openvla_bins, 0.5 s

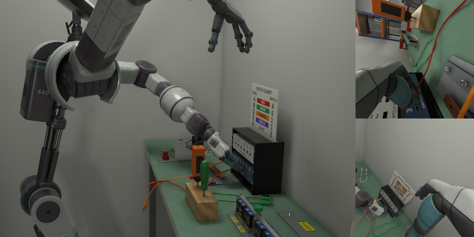R 178 -250 1340, -1 98 19, 86 -8 50, 119, tips 21 -14 152, 30 130 154, 6 130 155. L 253 207 1614, 72 65 23, -17 -15 97, 0, tips 22 -46 153, 24 -72 155, 9 -54 80. Base. Camera 1470, 2 -98 -19

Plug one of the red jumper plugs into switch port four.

128 128 128 128 128 128 255 128 128 128 128 128 128 128 128 128 129 128 128 128 128 127 0 128 128 128 128 128 128 128 128 128 128 128 128
